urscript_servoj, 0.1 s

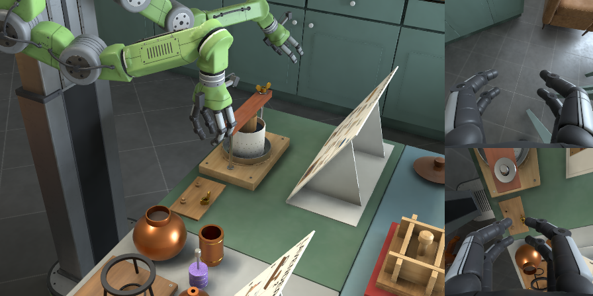R joints -22 -30 82 56 53 -139 88, 427 -53 995, 0 1 -100, 98 -22 0, 20, tips 18 -18 146, 18 18 146, -18 19 146, -18 -17 146. L joints 60 -23 63 52 17 -62 106, 348 665 928, 32 55 -77, 87 -50 0, 69, tips 19 43 147, 18 -43 146, -18 -42 147, -18 43 146. Torso joints 818. Base. Camera 950 -974 1676, -39 73 -56, 88 48 1
servoj([-0.3874, -0.5189, 1.4338, 0.9795, 0.9333, -2.4190, 1.5311]) # right
rq_move(215) # right
set_thumb([0.018, -0.018, 0.146]) # right
set_index([0.018, 0.018, 0.146]) # right
set_middle([-0.018, 0.019, 0.146]) # right
set_ring([-0.018, -0.017, 0.146]) # right
servoj([1.0546, -0.4030, 1.1059, 0.9128, 0.2971, -1.0746, 1.8515]) # left
rq_move(115) # left
set_thumb([0.019, 0.043, 0.147]) # left
set_index([0.018, -0.043, 0.146]) # left
set_middle([-0.018, -0.042, 0.147]) # left
set_ring([-0.018, 0.043, 0.146]) # left
set_torso([0.818])
set_base([0.000, 0.000, 0.0000])

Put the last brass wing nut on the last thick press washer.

servoj([-0.3379, -0.5237, 1.3244, 1.0484, 0.8687, -2.3408, 1.3535]) # right
set_thumb([0.019, -0.019, 0.146]) # right
set_middle([-0.018, 0.018, 0.146]) # right
servoj([1.0542, -0.4034, 1.1060, 0.9132, 0.2963, -1.0747, 1.8523]) # left
rq_move(113) # left
set_middle([-0.018, -0.043, 0.147]) # left
set_ring([-0.018, 0.042, 0.146]) # left
set_base([0.000, 0.000, 0.0003])
